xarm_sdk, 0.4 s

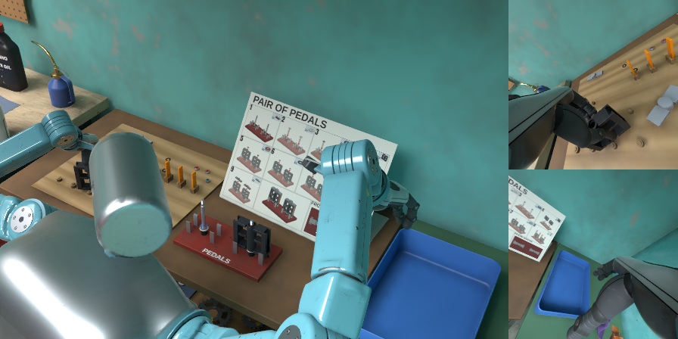R 422 -340 361, 0 0 -100, 97 -26 0, 96, tips 15 -12 123, 21 106 124, 4 106 125. L 402 499 86, 0 0 -100, -82 -58 0, 16, tips 15 -32 124, 22 -63 125, 4 -64 125. Base. Camera -293 -671 1067, 61 52 -60, 66 -75 1
right.set_servo_cartesian([421.9, -339.9, 360.9, -180.0, -0.1, 75.1])
right.set_gripper_position(850)
right.move_thumb(15.0, -12.1, 123.1)
right.move_index(21.2, 105.6, 124.2)
right.move_middle(4.0, 106.3, 125.3)
left.set_servo_cartesian([401.9, 498.8, 85.7, -180.0, 0.0, -54.7])
left.set_gripper_position(144)
left.move_thumb(15.3, -32.0, 124.2)
left.move_index(21.5, -62.5, 125.4)
left.move_middle(3.8, -64.0, 125.0)
base.move(0.0, 0.0, 0.0)

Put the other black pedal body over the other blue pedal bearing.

right.set_servo_cartesian([421.9, -340.1, 361.0, -180.0, -0.1, 75.1])
right.move_thumb(15.0, -12.0, 123.1)
left.set_servo_cartesian([416.0, 443.5, 127.7, -179.9, 0.0, -59.2])
left.set_gripper_position(10)
left.move_thumb(16.3, -45.7, 120.0)
left.move_index(21.1, -52.3, 122.1)
left.move_middle(4.3, -58.9, 123.3)
